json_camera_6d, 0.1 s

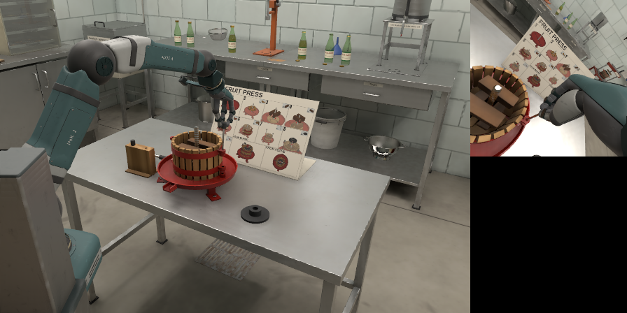R -43 -111 1289, -2 93 37, 58 -29 76, 2, tips 16 37 124, 21 49 124, 4 60 126. Base. Camera 716, 1 -90 -44
{"arm": {"position": [-0.043, -0.111, 1.289], "rotation": [-0.816, -0.231, 0.530, 0.578, -0.294, 0.762], "gripper": 0.002, "thumb": [0.016, 0.037, 0.124], "index": [0.021, 0.049, 0.124], "middle": [0.004, 0.060, 0.126]}, "base": [0.000, 0.000, 0.000]}

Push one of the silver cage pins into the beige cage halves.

{"arm": {"position": [-0.045, -0.101, 1.292], "rotation": [-0.813, -0.233, 0.534, 0.582, -0.316, 0.749], "gripper": 0.000, "thumb": [0.016, 0.051, 0.119], "index": [0.020, 0.047, 0.122], "middle": [0.005, 0.048, 0.120]}, "base": [0.000, 0.000, 0.001]}
